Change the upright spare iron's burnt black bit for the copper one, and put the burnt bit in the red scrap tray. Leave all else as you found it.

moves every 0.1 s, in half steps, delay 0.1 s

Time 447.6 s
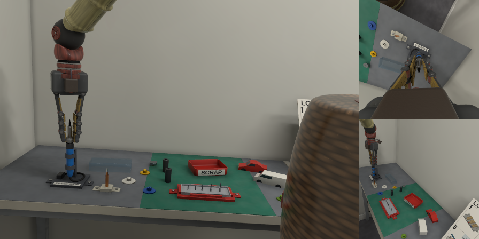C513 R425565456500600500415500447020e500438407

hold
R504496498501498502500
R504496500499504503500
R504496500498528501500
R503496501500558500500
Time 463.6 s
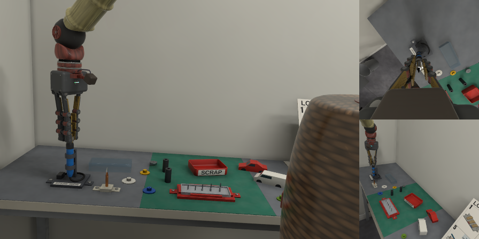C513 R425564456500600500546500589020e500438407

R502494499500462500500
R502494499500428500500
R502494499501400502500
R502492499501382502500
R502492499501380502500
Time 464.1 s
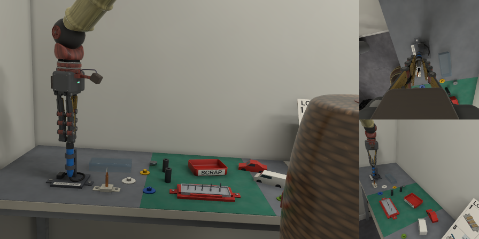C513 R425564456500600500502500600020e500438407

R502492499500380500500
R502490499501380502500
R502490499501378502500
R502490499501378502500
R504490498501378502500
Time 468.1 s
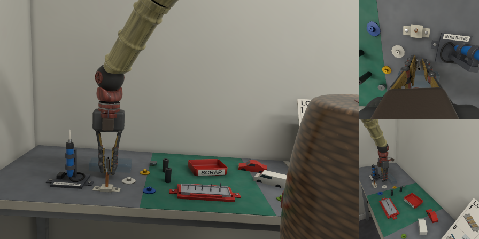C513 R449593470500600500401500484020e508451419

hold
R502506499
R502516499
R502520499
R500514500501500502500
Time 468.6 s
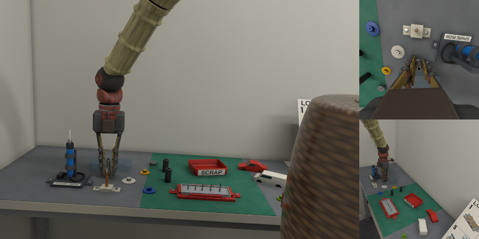C513 R450595470500600500401500484020e508452419

R502510499
hold
hold
R501510497500500500518
hold
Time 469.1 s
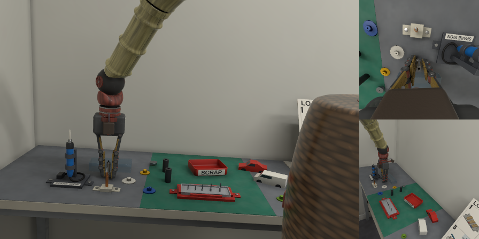C513 R450596470500600500401500484020e508454420

hold
R502508499
hold
hold
hold
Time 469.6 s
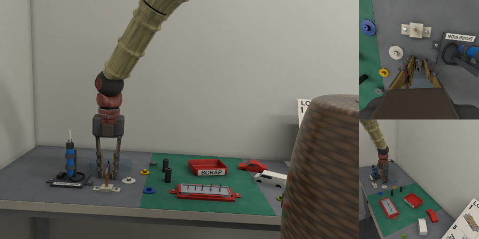C513 R449597470500600500401500484032e508455420

R505498497
hold
hold
R504482498
R504462498
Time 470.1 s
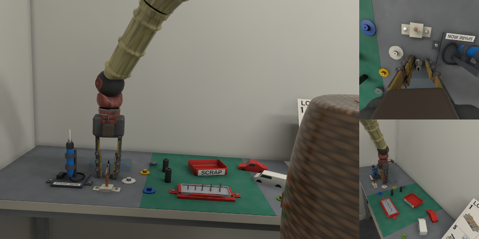C513 R449597470500600500401500484037e508454420

R500422500500502500500
R501394497500508500500
R500380500500534500500
R504386498500562500500
R502400499497582499500
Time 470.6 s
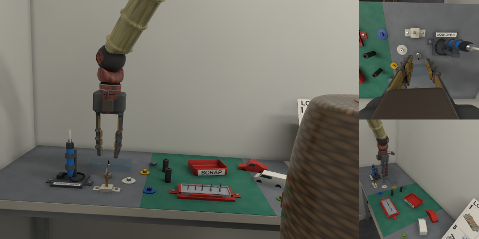C513 R450576470499600501400499499038e510439417

R500410500497590499500
R500418500497594499500
R499418498499592498500
R492420493499592498500
R482424486499592498500
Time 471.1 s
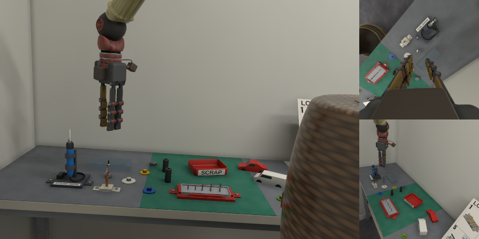C513 R449555470499600500428499569038e514423414

R465434481500592500500
R453446476500592500500
R442462470499592498500
R436478466497592499500
R430494464498592501500
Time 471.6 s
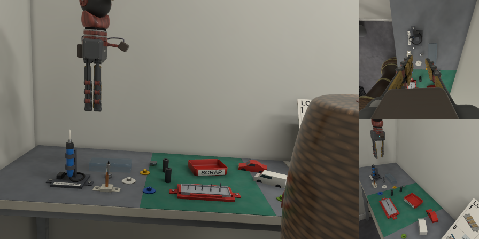C513 R438542464500600501500499600038e512418409

R432508463500586500500
R444532469500564500500
R461558478501542502500
R483574488501520502500
R496574497
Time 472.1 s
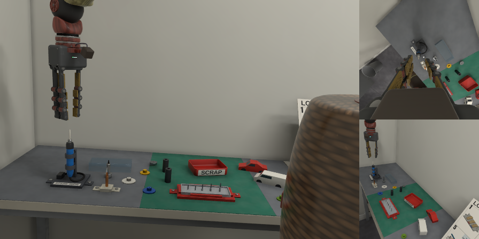C513 R423550457501600500554499584038e502429406

R504556500
R505536502
R504514500
hold
hold
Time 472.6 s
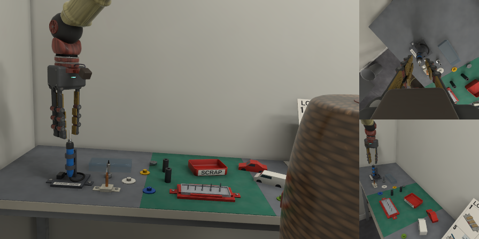C513 R423561456500600501555499584038e500437407

hold
hold
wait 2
R504496503
hold
hold
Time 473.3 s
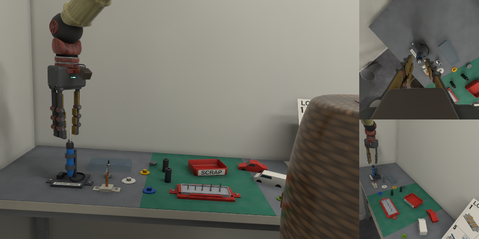C513 R423561457500600501554499584038e500437407

hold
R504480498498500501494
R504462498
R508428498
R519406498
R539404493
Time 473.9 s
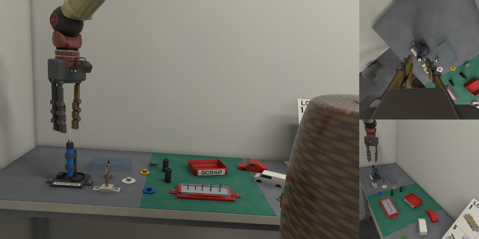C513 R423555456500600500554500584037e501433406

R564426485
R595462477
R614492475
R608534476
R585564482
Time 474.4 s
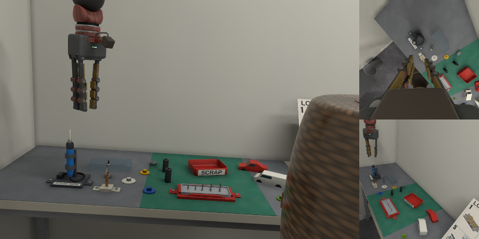C513 R441541453499600500554500584032e513411402

R548600489
R522622496
R508626498
R504606500
R504572498
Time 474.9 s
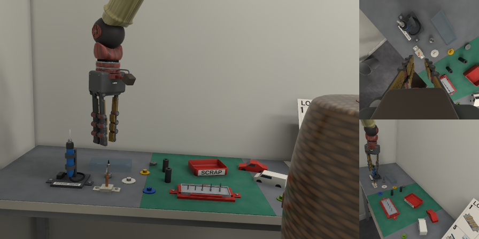C513 R452565450500600499554500584032e512421406

R505542497
R502516499
hold
hold
hold
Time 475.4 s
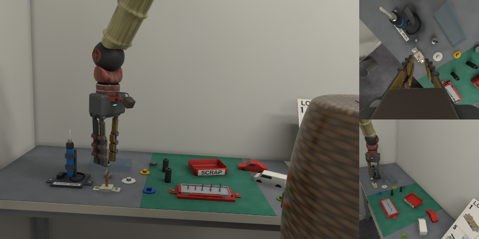C513 R453577450500600500554500584032e509429408

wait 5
R502496499
hold
hold
R502506499502502499496
R501518497
R501538497500500500500
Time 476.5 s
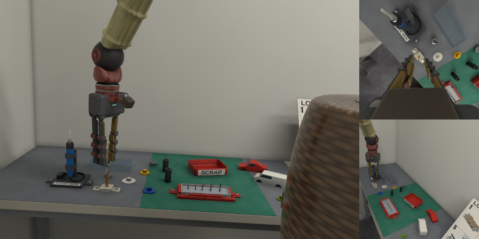C513 R452577450500600500555500584032e509429408

R501552497
R504554498
R502544499
R502530499
R504520498
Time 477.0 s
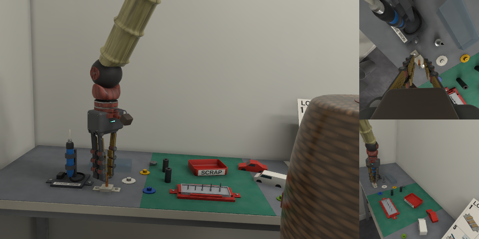C513 R452589450500600500555500584028e506438410

R502508499
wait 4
R503496501500500500472
hold
hold
hold
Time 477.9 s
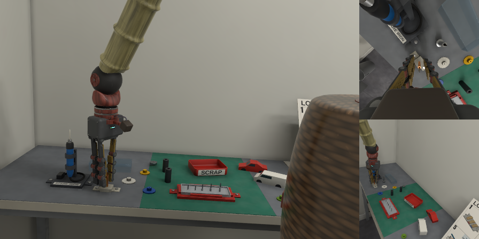C513 R452592450500600500555500584028e506441410

hold
hold
hold
hold
hold
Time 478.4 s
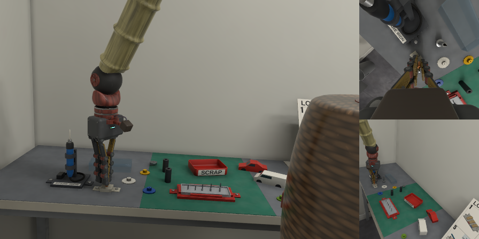C513 R452592450500600500555500584008e506441410

hold
hold
R502484499
R502468499
R502442499
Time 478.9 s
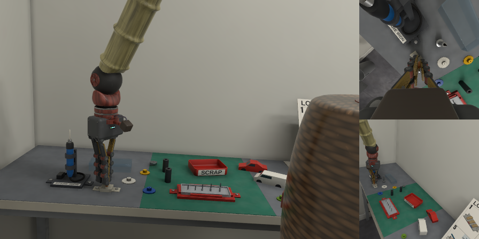C513 R452592450500600500555500584007e506440410

R502420499
R503392501
R504374500
R503362501
R500362500
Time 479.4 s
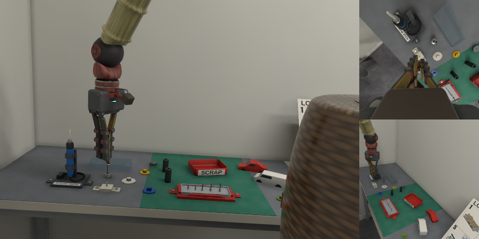C513 R452571450499600501555500584007e511424407

R486372504
R468386508
R437416516
R412446524
R400484527
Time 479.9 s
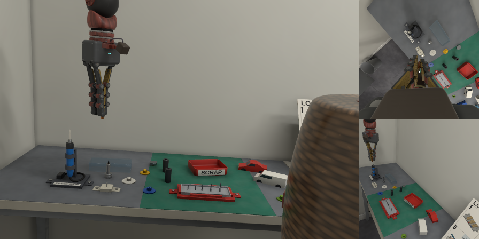C513 R446541451500600501555500584007e515409402

R400512527
R425542520
R455556512502500504500
R483552506
R496534502
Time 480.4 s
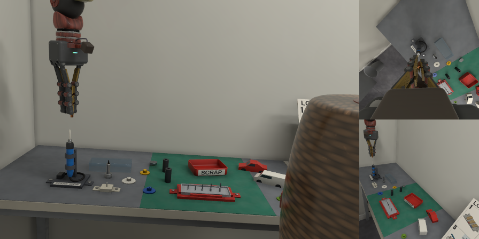C513 R424547457501600500555499584007e503428405

hold
R504504500
hold
hold
hold
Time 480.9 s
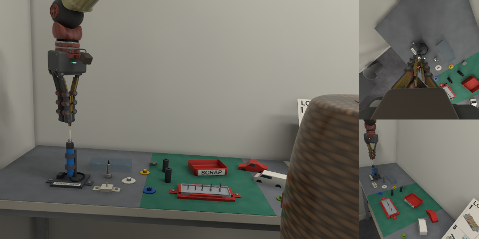C513 R423552457500600500555500584007e502431406

hold
hold
hold
R504502498
R504510498
R503514501
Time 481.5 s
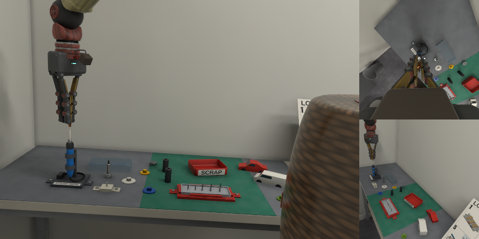C513 R423552457500600500555500584007e502431406

R503512501
hold
hold
hold
hold
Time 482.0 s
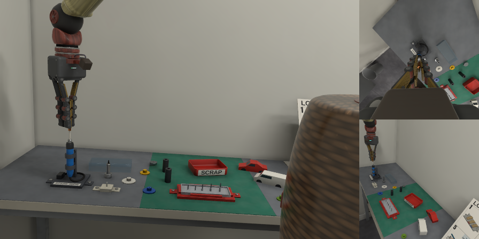C513 R423555457500600500555500584007e501433406

hold
R504506500
R504514500
R504524500
R503524501
R504520500
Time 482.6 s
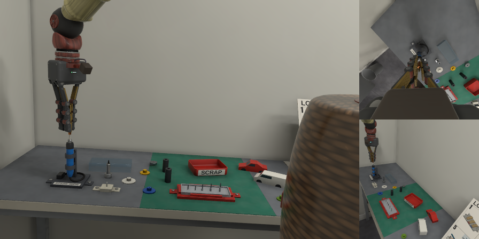C513 R423559457500600500555500584007e501435407

R503510501
R504502498
hold
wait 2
R503498501500500500521
hold
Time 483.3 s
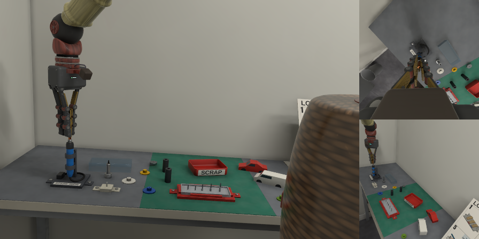C513 R423561457500600500555500584007e500438407

hold
hold
hold
hold
hold
